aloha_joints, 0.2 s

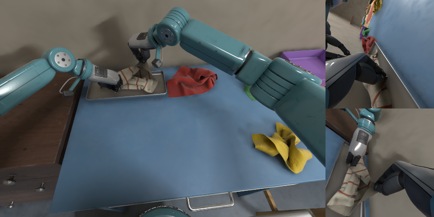R joints 83 13 -67 73 54 -52 -3, 670 24 902, 32 2 -95, 54 82 20, 0, tips 15 39 124, 18 48 125, 4 48 126. L joints 74 35 -67 76 90 -53 -67, 625 142 805, 35 -2 -94, -2 100 -2, 0, tips 15 -43 125, 22 -50 126, 5 -47 125. Torso joints 219. Base. Head -6 54. Camera 178 -7 1262, 58 -6 -81, -10 -99 0
[1.286, 0.619, -1.168, 1.334, 1.577, -0.931, -1.168, 0.00, 0.015, -0.043, 0.125, 0.022, -0.050, 0.126, 0.005, -0.047, 0.125, 1.440, 0.223, -1.168, 1.274, 0.941, -0.910, -0.054, 0.00, 0.015, 0.039, 0.124, 0.018, 0.048, 0.125, 0.004, 0.048, 0.126, 0.219, 0.000, 0.000, 0.000, -0.100, 0.948]

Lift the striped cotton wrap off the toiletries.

[1.293, 0.624, -1.165, 1.342, 1.579, -0.939, -1.161, 0.00, 0.017, -0.061, 0.118, 0.020, -0.038, 0.120, 0.005, -0.041, 0.122, 1.441, 0.223, -1.168, 1.275, 0.940, -0.910, -0.053, 0.00, 0.017, 0.057, 0.117, 0.019, 0.036, 0.120, 0.005, 0.040, 0.122, 0.219, 0.000, 0.000, 0.000, -0.100, 0.948]
